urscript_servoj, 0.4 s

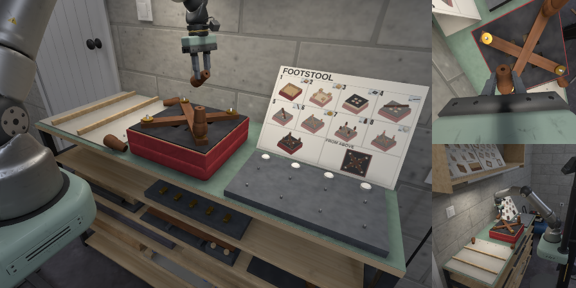R joints -24 39 -42 82 18 68 89, 610 -58 240, -4 -13 -99, -95 30 0, 33. Torso joints 511. Base. Camera -92 -505 457, 75 42 -51, 49 -87 2
servoj([-0.4162, 0.6790, -0.7314, 1.4374, 0.3203, 1.1942, 1.5604])
rq_move(179)
set_torso([0.511])
set_base([0.000, 0.000, 0.0000])

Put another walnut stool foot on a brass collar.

servoj([-0.4983, 0.6992, -0.8721, 1.3551, -0.0038, 1.2114, 1.4437])
rq_move(201)
